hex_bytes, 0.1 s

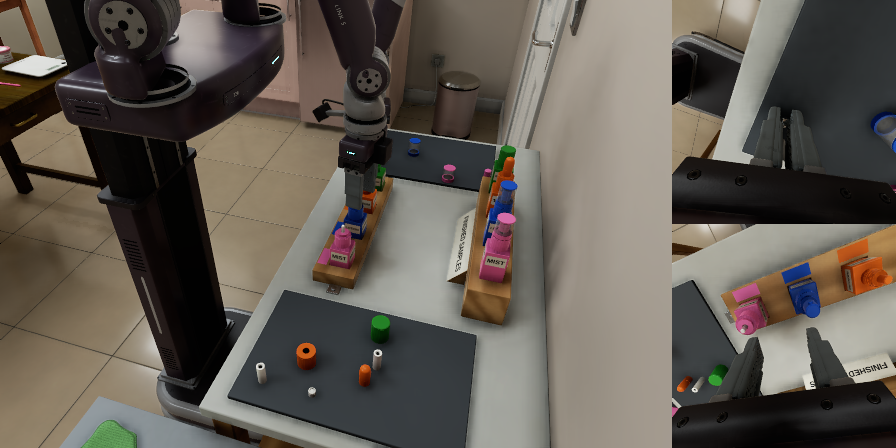R 48 499 715, -1 100 0, 45 0 89, 49. L 88 619 1099, 0 100 -1, 100 0 -6, 11. Base. Camera 646, 0 62 78, 100 -1 0

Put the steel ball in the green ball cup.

7806D387B8098015E07B774681071780180E718E8A800800800
